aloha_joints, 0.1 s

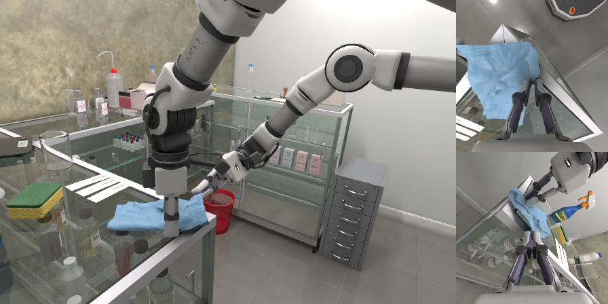R joints 97 -7 61 91 -73 -21, 665 34 1021, 5 97 -24, 54 17 82, 2. L joints 121 -11 83 10 -37 52, 623 161 1017, 1 0 -100, -77 64 -1, 11. Torso joints 789. Camera 275 469 1346, 55 -75 -36, -79 -61 5
[2.114, -0.197, 1.450, 0.167, -0.649, 0.909, 0.11, 1.685, -0.130, 1.062, 1.584, -1.278, -0.372, 0.02, 0.789]

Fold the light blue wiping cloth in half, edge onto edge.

[2.092, -0.202, 1.413, 0.157, -0.676, 0.925, 0.05, 1.685, -0.129, 1.058, 1.582, -1.278, -0.370, 0.00, 0.788]
